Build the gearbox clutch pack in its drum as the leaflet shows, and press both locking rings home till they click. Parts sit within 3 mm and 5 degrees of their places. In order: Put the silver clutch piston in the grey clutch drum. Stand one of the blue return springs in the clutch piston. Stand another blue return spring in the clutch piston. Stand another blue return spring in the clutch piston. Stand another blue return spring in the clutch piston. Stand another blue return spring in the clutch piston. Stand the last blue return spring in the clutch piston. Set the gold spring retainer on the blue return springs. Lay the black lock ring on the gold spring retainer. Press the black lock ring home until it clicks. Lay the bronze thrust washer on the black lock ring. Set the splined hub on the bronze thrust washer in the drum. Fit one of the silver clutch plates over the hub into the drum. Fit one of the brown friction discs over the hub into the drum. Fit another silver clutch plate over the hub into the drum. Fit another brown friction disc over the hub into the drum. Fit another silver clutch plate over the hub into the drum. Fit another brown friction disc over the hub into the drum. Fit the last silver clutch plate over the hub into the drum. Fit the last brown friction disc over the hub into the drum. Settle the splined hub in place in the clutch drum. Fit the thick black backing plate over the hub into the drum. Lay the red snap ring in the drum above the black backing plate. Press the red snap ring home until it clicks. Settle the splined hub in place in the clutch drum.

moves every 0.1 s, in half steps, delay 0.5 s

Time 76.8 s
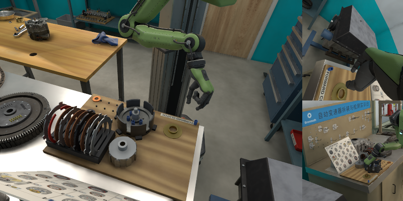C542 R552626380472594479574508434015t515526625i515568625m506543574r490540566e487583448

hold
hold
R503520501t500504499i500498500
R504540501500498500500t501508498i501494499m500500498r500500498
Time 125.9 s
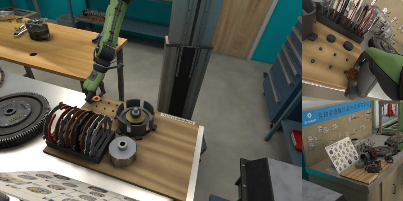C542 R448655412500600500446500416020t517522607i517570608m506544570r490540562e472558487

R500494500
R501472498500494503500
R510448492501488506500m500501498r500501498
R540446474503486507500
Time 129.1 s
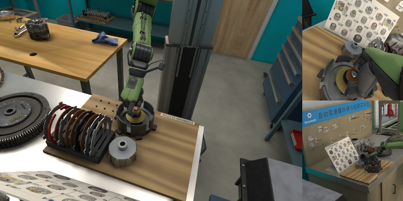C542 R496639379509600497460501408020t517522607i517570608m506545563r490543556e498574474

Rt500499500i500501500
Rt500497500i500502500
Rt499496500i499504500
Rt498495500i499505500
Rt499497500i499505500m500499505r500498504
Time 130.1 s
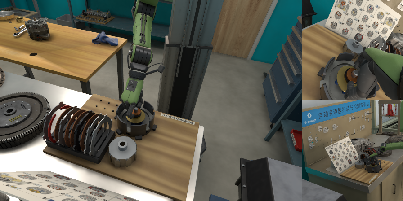C542 R496640379509600497461501408028t516517607i516575608m506544564r490543557e498574474

R500434500499498504500m500500502
R500458500
hold
hold
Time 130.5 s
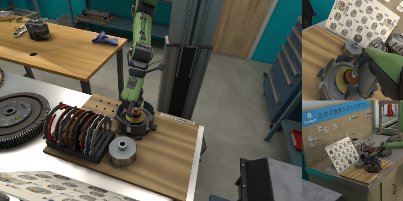C542 R496634378508600498461501408028t516517607i516577608m506544572r490541564e497573475

hold
hold
hold
Rt501498504i499503505
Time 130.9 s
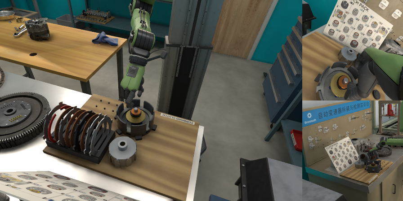C542 R495625379505600498461500408028t516517607i516577608m506544574r490540566e495572476

Rt503491512i498512514
Rt501482517i499522516
Rt498475512i501523509
Rt498481505
Rt498489499i501506499
Ri500502500
hold
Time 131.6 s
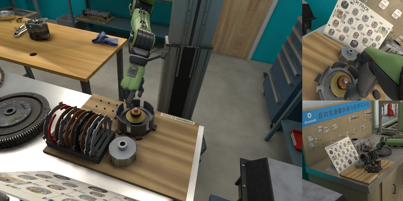C542 R495625378505600498461500408034t517514612i515582615m506544574r490540566e495572476

hold
hold
R495500469500498503500t500509501i500496501
R488502438503496507500t500517502i500488502
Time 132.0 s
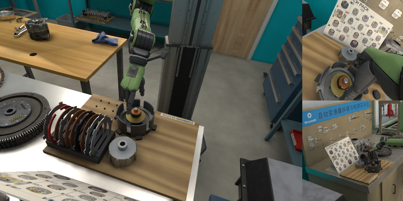C542 R495625378505600498461500408070t516490624i515605624m506544574r490540566e495572476

R485504411504496508500t500516501i500488501
R483504400504494508500t500513500i500486500
R480502396501494508500t500511500i500488500
R478502399501492508500t500507500i500487500
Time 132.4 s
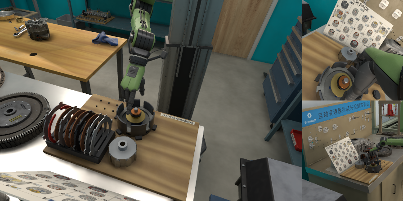C542 R495626378505600498461500408071t515488623i515606624m506544574r490540566e495573474

R480502410503494507500t500507500i500494500
R484502425502494504500i500495500
R491500457500496503500i500496500
Rt500498500i500499500
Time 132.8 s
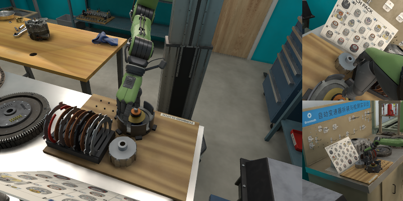C542 R492626362500600500464500407047t516506625i515591625m506544574r490540566e497575459

Rt500503500i500495500r500500499
R498498503t500502500i500499500r500499500
Rt500505499i500495499r500500499
Rt499500500i500501500r500500501
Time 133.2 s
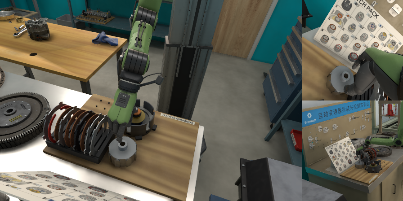C542 R488627342496600502469501405032t516515624i515580625m506544574r490540566e500572438

hold
R498500499
R500500500
hold
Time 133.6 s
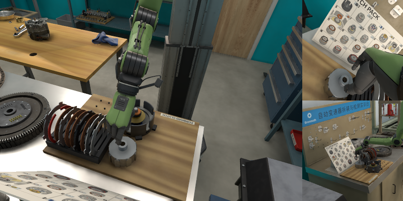C542 R488627341495600502470500405028t516517624i515576625m506544574r490540566e500572437

hold
R498520499
R498540499500498500500
R500548500500496500500
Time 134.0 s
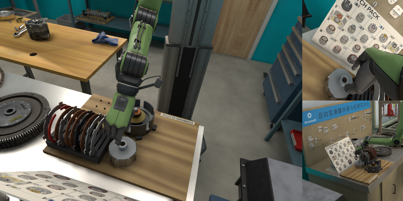C542 R488627341495600502470500405028t515517624i515576625m506544574r490540566e500572437

R501544498
R498536499500498500500
R500526500500498500500
R500514500
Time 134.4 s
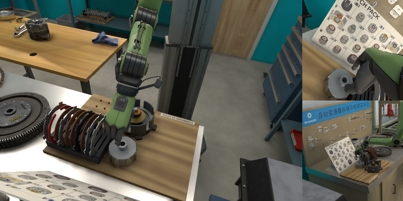C542 R488629341495600502470500405028t515517624i515577625m506544574r490540566e500571436

hold
R500500500
hold
hold
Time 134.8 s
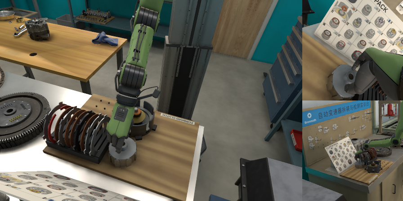C542 R487638340495600502472501404029t515517624i515577625m506544574r490540566e501571434

hold
hold
R502498501
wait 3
Rt500505500i499495500
hold
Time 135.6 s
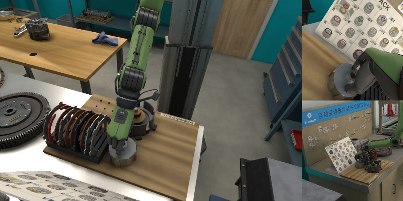C542 R488640340495600502472501404029t515517624i515577625m506544574r490540566e501571433

Rt500505500i500495500
Rt500505500i500495500
Rt500504500i500495500
Rt500504500i500495500
Rt500505500i500499500
Rt501506499i501493499
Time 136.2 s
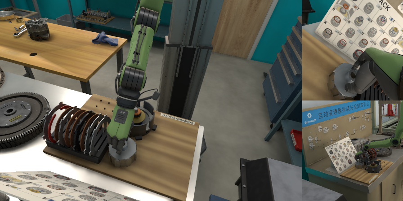C542 R488640340495600502472501404023t515520625i515573625m506544574r490540566e501571434

Rt502520494i503479493m500500498r500500497
Rt503532487i505467486m500500497
Rt504536485i507463483m500500497r500500497
Rt503528489i504471488m500500497r500500497
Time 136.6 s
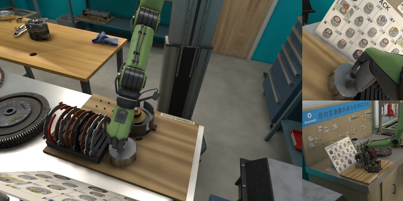C542 R488640340495600502472500404017t515524625i515569626m506544574r490540566e501571434

Rm500500497r500500497
Rt503525492i504474491m500500497r500500497
Rt503528490i505471489m500500497r500500497
R500488500t502521494i503479493m500500497
R500472500500502500500t501518495i501482494m500500497r500501497
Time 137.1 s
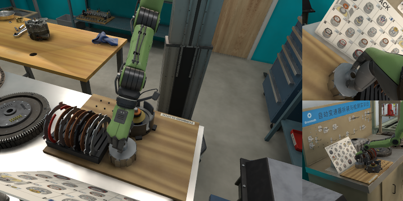C542 R488640340495600502472501404013t516527624i516567625m506544571r490540563e501571434

R501442498499502502500t502522493i500478492m500500497
R502408497498500503500t504526491i503475491
R507390515499500504500t503530489i504472489m500501498r500501499
R512398542499500504500t504533487i504469486
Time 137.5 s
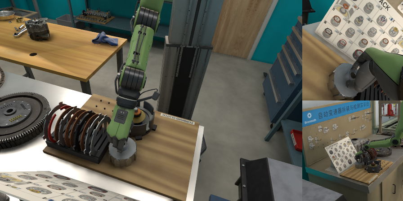C542 R487640341495600502472501404014t516526624i519567626m507544566r490540559e501571434

R518430571t504536485i506466484r500501499
R522466594i504465484r500501499
R526486606500500497500
R527492607500498497500
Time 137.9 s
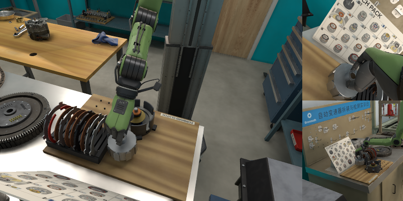C542 R487627341494600502471500404014t515526624i516566625m507544564r490541557e500572436

R526494599500498497500
R524496588500498497500
R518496561501498498500
R509496529501498498500
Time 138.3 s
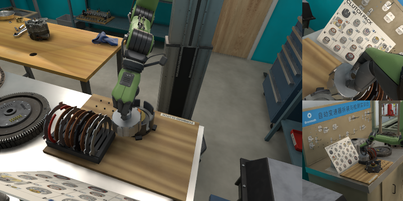C542 R491616360493600502471499404014t516526624i516566625m507545563r490543556e496574456

hold
hold
R504494498
R506498499499496502500
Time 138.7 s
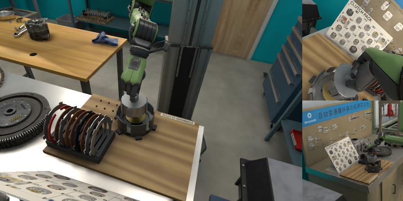C542 R495615378495600501473500404014t516526624i516566625m507545563r490543555e494572474

R510506500499488504500
R508518499499488504500
R506530499
R501538498500500497500
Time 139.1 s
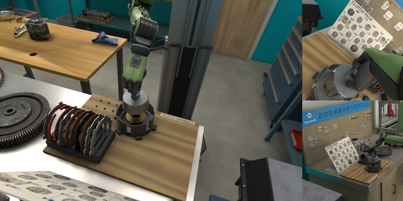C542 R495616379495600502473500404014t516526624i516566625m507545563r490543555e493572475

R500540500
R500534500500500497500
R502524501
R502520501501500498500
